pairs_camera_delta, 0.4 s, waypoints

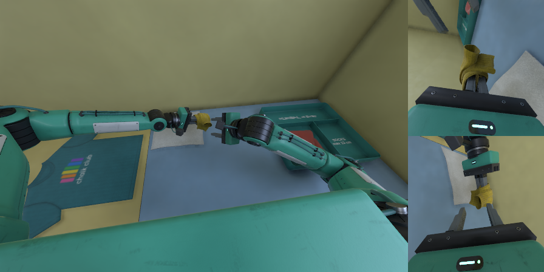R 44 -38 568, -54 -11 83, -1 -99 -13, 50. L -16 -77 660, 84 -7 54, -35 69 63, 4. Base. Head -8 52. Camera 585, 0 -61 -79

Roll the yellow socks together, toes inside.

R: position x=+5 y=+1 z=-7 rotation rx=-0.4 ry=+0.0 rz=+0.0 | L: position x=-1 y=+0 z=+0 rotation rx=-0.1 ry=+0.0 rz=-0.1 grip=-3 | base forward=+0 left=+0 turn_left=+0.0
